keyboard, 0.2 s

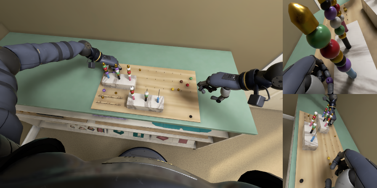R 269 447 251, -4 100 -6, -73 1 68, 13, tips 17 27 106, 17 67 108, 7 44 74, -10 41 66, -21 39 60. L -167 602 495, 2 100 -7, -96 0 -30, 6, tips 17 -30 106, 18 -59 108, 6 -44 74, -10 -40 65, -21 -39 59. Base. Head 8 60. Camera 610, 0 86 50, 100 0 0

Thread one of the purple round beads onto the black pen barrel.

R> x1 L> r1 x6 thumb 1 -3 -1 index 1 2 -1 middle 0 0 -2 ring 0 0 -2 little 1 0 -2
